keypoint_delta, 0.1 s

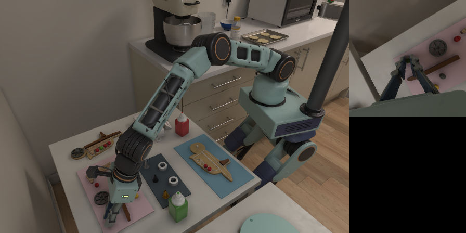R -201 672 400, -36 93 -12, -32 0 95, 14. Base. Camera 703, -1 60 80, 100 1 0

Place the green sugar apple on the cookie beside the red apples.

R500496500499499504501499496 B500500500
